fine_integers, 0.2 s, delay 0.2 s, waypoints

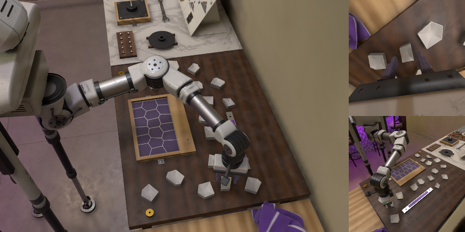R 809 -181 51, 0 0 -100, -98 21 0, 50. Base. Camera 574 -752 1154, 5 62 -78, 100 -8 0
80939,-18093,5132,19696,-24453,-41,4982,0,0,0

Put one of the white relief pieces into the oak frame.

81107,-17856,3764,19693,-24454,-33,4982,-32,44,1
